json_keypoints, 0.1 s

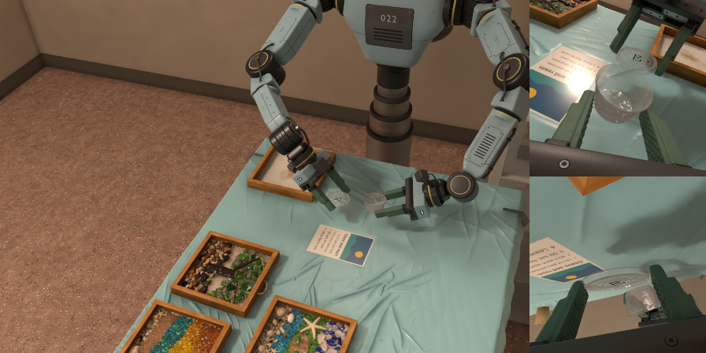R 587 9 60, 15 73 -67, -98 20 0, 66. L 581 122 62, 23 -90 -37, -97 -25 0, 48. Camera 1664 377 1124, -67 -36 -65, -41 91 -8
{"right": {"points": [568.6, -78.6, 139.8, 628.7, 0.5, 59.9, 544.4, 17.8, 59.9]}, "left": {"points": [553.1, 229.7, 106.3, 547.9, 113.3, 61.7, 614.0, 130.4, 61.6]}}

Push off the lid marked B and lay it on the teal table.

{"right": {"points": [569.3, -76.5, 110.7, 626.4, 3.2, 30.9, 548.5, 19.3, 30.9]}, "left": {"points": [553.1, 232.4, 84.5, 550.8, 116.7, 39.7, 611.6, 132.6, 39.6]}}
